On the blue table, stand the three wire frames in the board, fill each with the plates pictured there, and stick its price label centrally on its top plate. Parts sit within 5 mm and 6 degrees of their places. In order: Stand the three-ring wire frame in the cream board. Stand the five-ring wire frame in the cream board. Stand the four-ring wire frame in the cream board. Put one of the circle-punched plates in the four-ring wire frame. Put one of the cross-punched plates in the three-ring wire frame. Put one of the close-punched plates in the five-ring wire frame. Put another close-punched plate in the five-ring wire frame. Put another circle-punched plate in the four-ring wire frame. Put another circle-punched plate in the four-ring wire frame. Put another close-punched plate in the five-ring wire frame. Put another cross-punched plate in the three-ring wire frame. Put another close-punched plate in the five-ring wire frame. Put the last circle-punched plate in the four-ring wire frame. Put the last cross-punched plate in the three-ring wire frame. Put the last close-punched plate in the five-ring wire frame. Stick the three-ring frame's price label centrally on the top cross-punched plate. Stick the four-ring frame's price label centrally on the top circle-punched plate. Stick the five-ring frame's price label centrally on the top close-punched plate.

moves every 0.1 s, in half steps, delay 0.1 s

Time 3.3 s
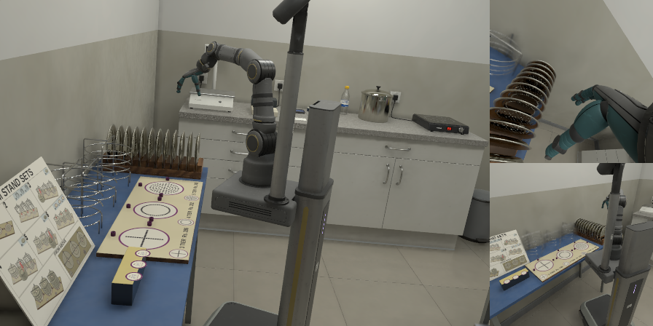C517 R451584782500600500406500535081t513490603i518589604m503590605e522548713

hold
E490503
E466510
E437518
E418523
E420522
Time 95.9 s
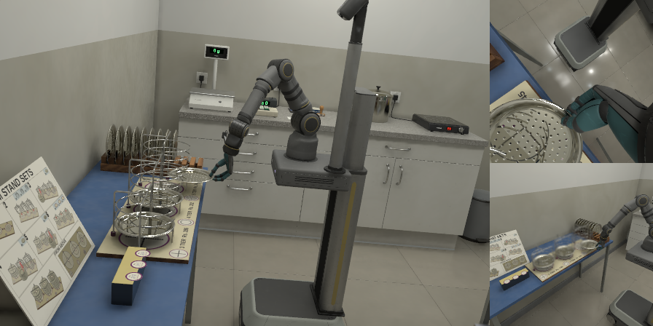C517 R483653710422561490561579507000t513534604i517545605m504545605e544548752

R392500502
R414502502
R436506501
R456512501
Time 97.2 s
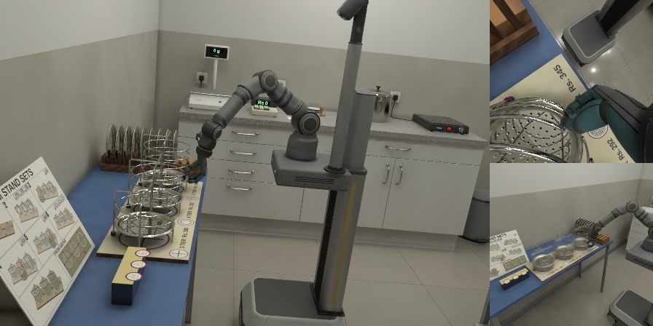C517 R460657710422561490561579508004t513531605i517548605m503548605e529562752

Rt500496500
hold
Ri501501500
R502498504
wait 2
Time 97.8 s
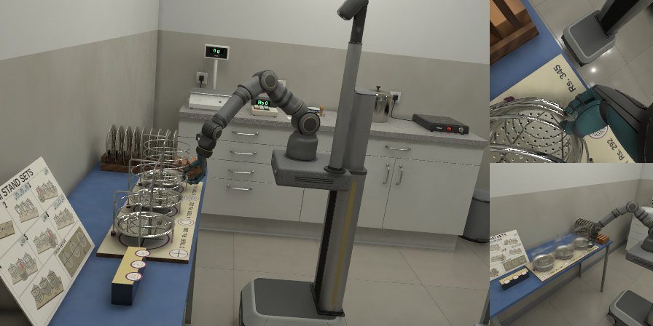C517 R460657710422561490561579508015t513526605i518553605m503553605e529562752

hold
hold
R510492501
R526484501
R551474502
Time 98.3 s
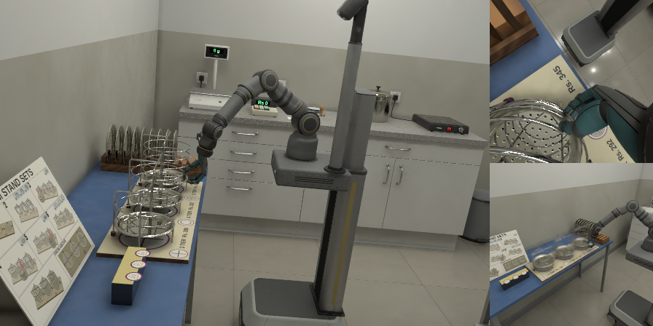C517 R461656710422561490561579508015t513526605i518553605m503553605e529561752

R569468504498502500500
R567466509494512503500
R556470516491524505500
R537472524483536508500
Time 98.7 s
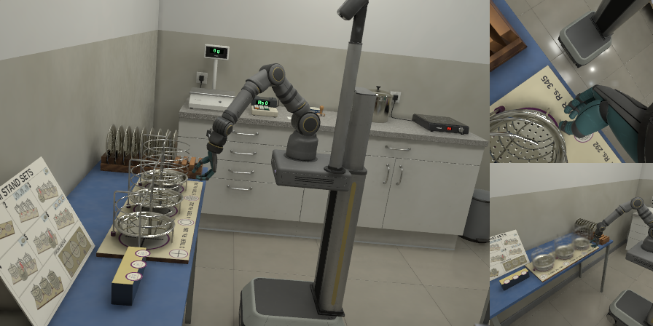C517 R471651711421560491560580504015t513526605i518553605m503553605e535554753

R521474530477548509500
R508474537469556509500
R499474542463564510500
R489474547457568511500
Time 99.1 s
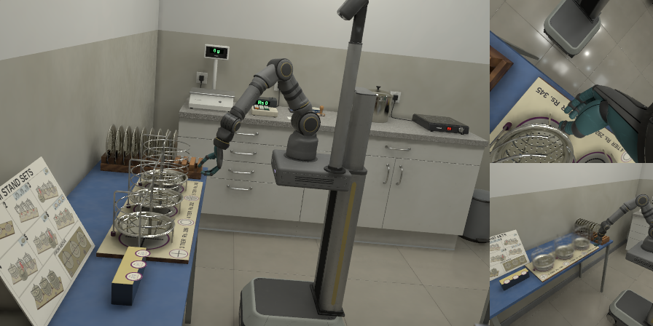C517 R475647716417556504554582479015t513526605i518553605m503553605e543548754

R482474552453572511500
R476472553447576510500
R472472555443576510500
R466470558439578511500
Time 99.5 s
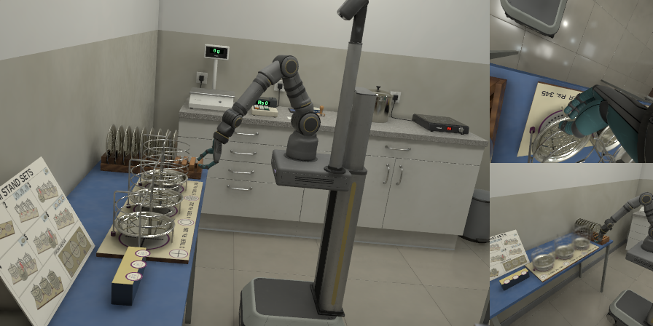C517 R472643724419555523532573440015t513526605i518553605m503553605e548544757

R464468560439578513500
R461466563437578513500
R461466563435576515500
R459462565434574517500
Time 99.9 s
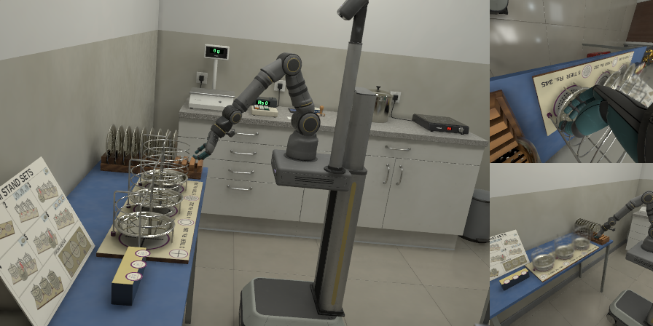C517 R467638734429560536495548412015t513526605i518553605m503553605e552542760

R459462565432572518500
R457460565430570520500
R457460563430568522500e502498532
R459460563430564522500e499500530
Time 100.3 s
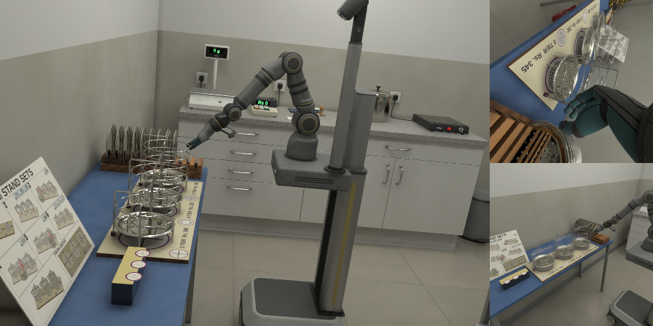C517 R460632744438568539456510411015t513526605i518553605m503553605e553541764

R461460563430560524500
R465462562428554524500
R466464560428550524500
R470466558428544524500
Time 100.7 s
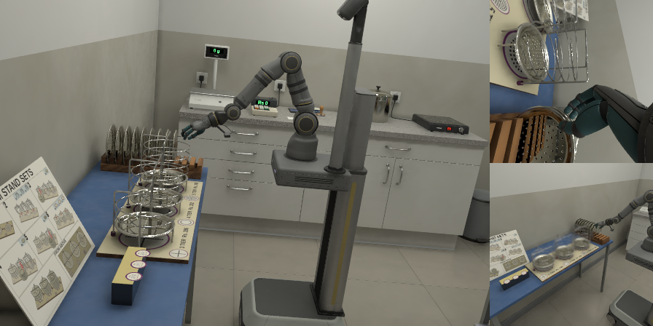C517 R454626753441575530430471434015t513526605i518553605m503553605e553541768

R472468555430540524500
R476472553434536523500
R477478551438532521500
R481486544444526518500
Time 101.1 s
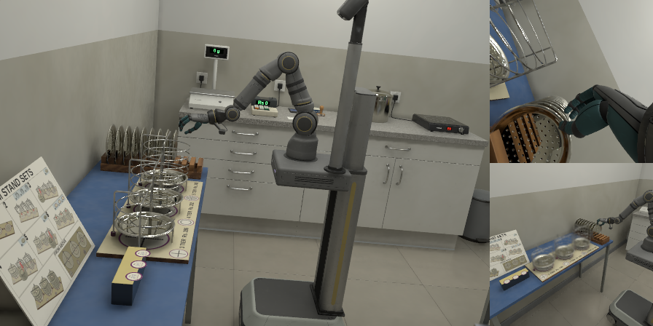C517 R450621762436576514425443468015t513526605i518553605m503553605e552542772

R482494540449520516500
R486504534461516510500
R487510526471512507500
R492512515482506504500
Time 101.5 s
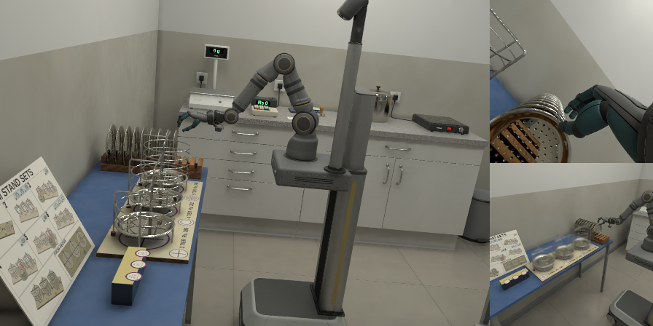C517 R447620767431573502427432494015t513526605i518553605m503553605e548544775

hold
hold
hold
hold
R486512502
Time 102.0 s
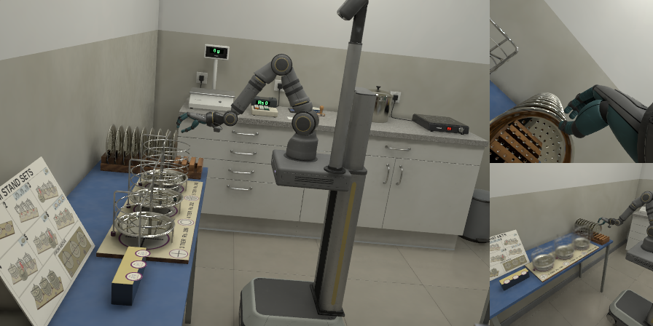C517 R446622769430572499428430499015t513526605i518553605m503553605e546545777

R476524503
R470530501
R472528501t500503500i500498500m500498500
R482518500t500505500i500495500m500496500
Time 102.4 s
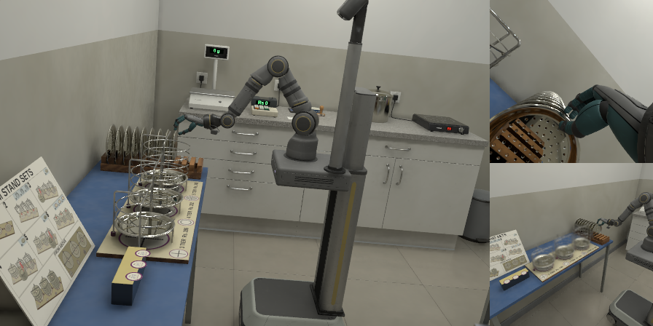C517 R443625769430572499428430499015t513526605i518553605m503553605e543547777

R488510501t500505500m500496500
Rt500505500i500495500m500495500
Rt500505500i500495500m500495500
R500500500t500505500i500495500m500495500
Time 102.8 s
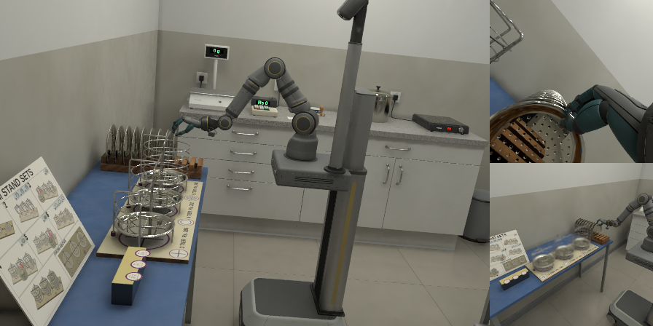C517 R441627769430572499428430499004t513531605i518548605m503548605e540550778

Rt500501500i500498500m500497500
Rt500507497i499495498m500499499
Rt501514495i499491496m500497498
R498494502t502519492i499489495m501495497
R500482502t502517492
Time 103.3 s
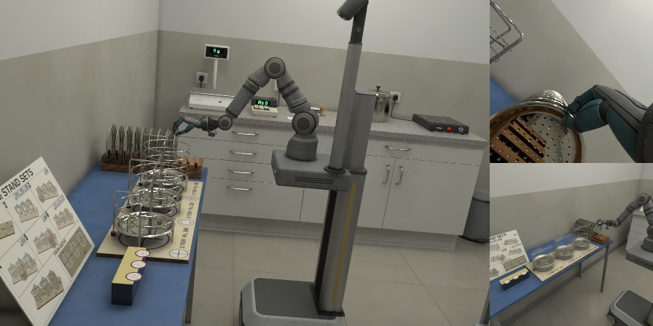C517 R441627769430572499428430499000t513533605i518545605m503546605e540550778

R500462502t502518492i499489495m500494497
R500438500
R500420500t502518493
R500408500
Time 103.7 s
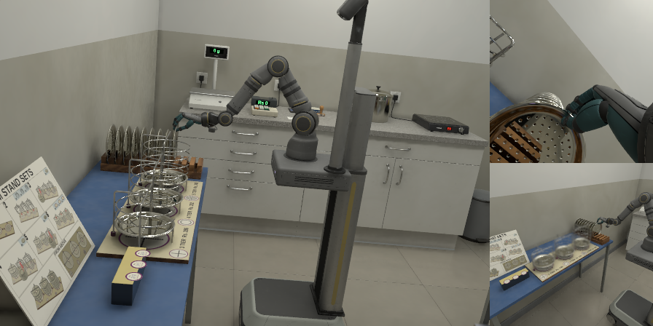C517 R441621769430572499428430499000t513533604i519545605m503545605e543547777

R506414495504500498500
R516430482513496492500
R528450465525490487500
R535468450534482484500
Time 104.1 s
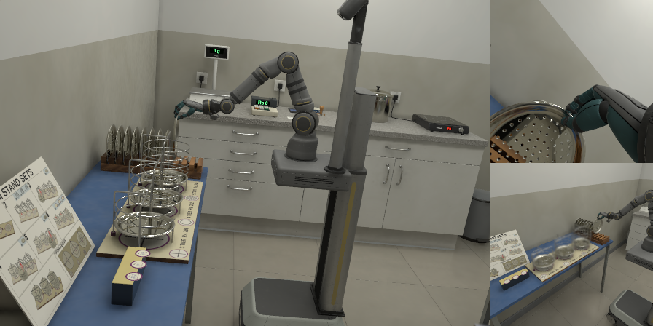C517 R442608767432573501427432496000t513533604i519544605m503545605e552542774

R541484437542474481500
R544498429550468478500
R551512420554462478500
R555520415558458477500
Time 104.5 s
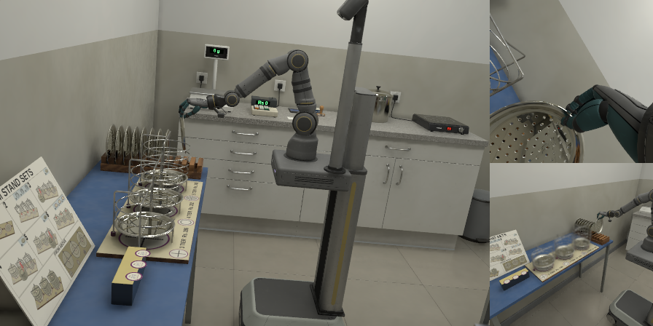C517 R449606758439579510423444470000t513533605i519544605m503545605e561538770

R563532413560452477500
R568540410564448477500
R576546409564442479500
R585554410566438479500
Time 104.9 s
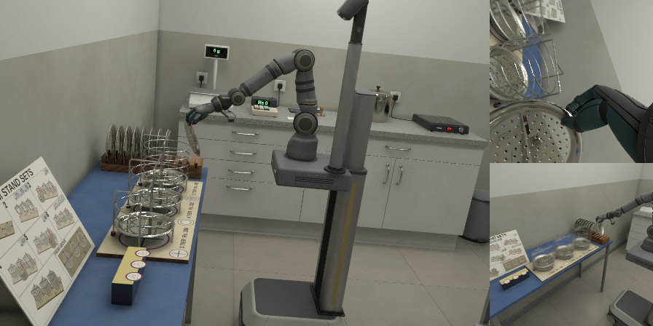C517 R459611744444580522430469436000t513533605i519545605m503545605e566537767

R587556418562436479500
R585556428560440481500
R582554437554442482500
R588558440556436482500
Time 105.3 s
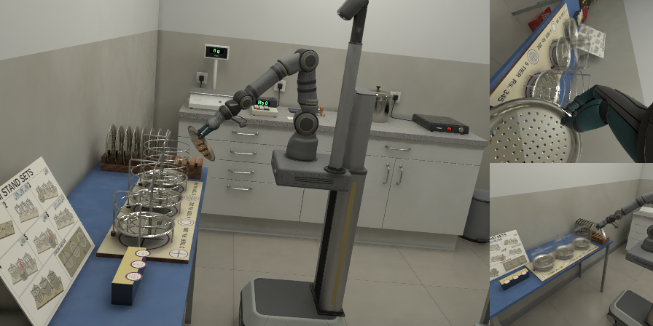C517 R473620731444577531455503411000t513533605i519545605m503544604e569537765

R596564441560430481500e492500499
R603566446563424483500e488502501
R603564452563420485500e482502502
R602560460563416485500e480504500
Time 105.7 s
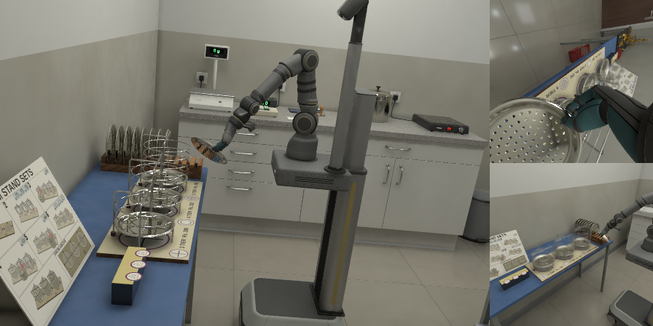C517 R488630722438571533492537407000t514533605i519545605m503544604e569537764

R597556465561416487500
R588550474559416489500
R576544479555418492500
R563536483552420494500t501519492m501496498
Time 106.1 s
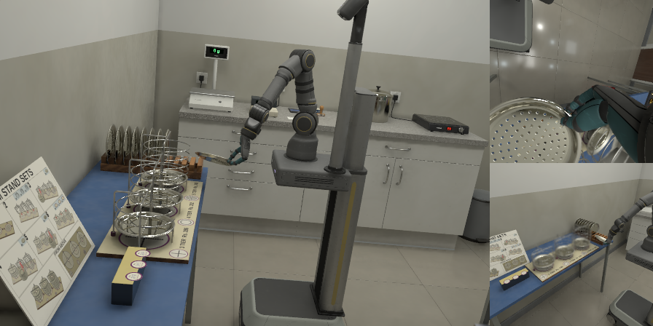C517 R504638716428565525534564432000t514533605i519545605m503544604e565537764

R549530487548422497500
R535524488542426497500
R523518489538432500500
R509512491532440500500
